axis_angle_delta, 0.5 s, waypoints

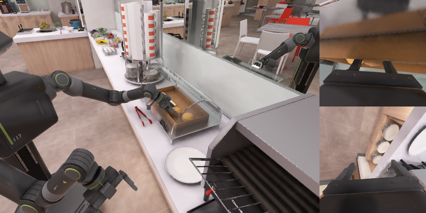R 660 -110 860, 48 11 -87, 29 92 27, 110. L 656 517 825, 69 28 -67, -42 91 -6, 59. Camera 895 -358 1454, -30 78 -55, 93 36 -1

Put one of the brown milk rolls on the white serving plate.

right position: 0.0 0.0 0.0
left position: -1.5 -0.6 4.3; rotation: 0.58 -0.81 -0.01 0.1; gripper: 5.9
